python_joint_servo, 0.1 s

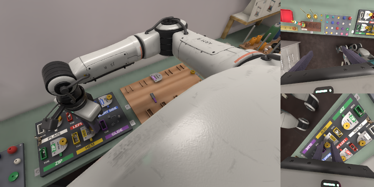R joints 77 25 -90 104 -103 88 -32, 404 -61 33, 0 0 -100, 93 38 0, 29. L joints -1 120 14 105 122 -94 20, 357 421 304, 0 0 -100, 0 -100 0, 128. Torso joints 358. Base. Head -42 52. Camera 126 -50 510, 46 -41 -79, -67 -74 0
right.servo_j([1.342, 0.428, -1.567, 1.823, -1.799, 1.537, -0.558])
right.gripper.move(0.029)
left.servo_j([-0.009, 2.090, 0.251, 1.833, 2.135, -1.641, 0.354])
left.gripper.move(0.128)
torso.move(0.358)
base.move(0.000, 0.000, 0.000)
head.move(-0.735, 0.909)

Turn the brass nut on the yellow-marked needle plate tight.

right.servo_j([1.370, 0.429, -1.600, 1.825, -1.780, 1.509, -1.067])
